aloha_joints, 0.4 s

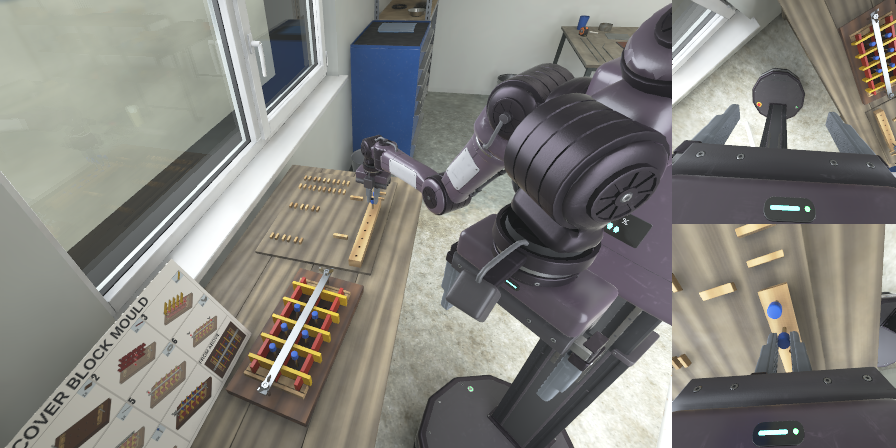R joints -4 25 101 59 0 -84 51, -12 -722 84, 0 0 -100, -49 87 0, 14. L joints 159 4 -126 110 -34 55 -158, 376 -24 520, 0 0 -100, 0 -100 0, 110. Torso joints 896. Base. Camera 602 56 854, -38 -64 -66, -84 55 -5
[2.774, 0.065, -2.203, 1.924, -0.599, 0.956, -2.753, 1.00, -0.077, 0.433, 1.758, 1.024, -0.003, -1.459, 0.892, 0.13, 0.896, 0.000, 0.000, 0.000]

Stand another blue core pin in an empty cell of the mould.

[2.774, 0.066, -2.203, 1.925, -0.599, 0.956, -2.754, 1.00, -0.074, 0.419, 1.758, 1.090, -0.001, -1.511, 0.889, 0.00, 0.896, 0.000, 0.000, 0.000]
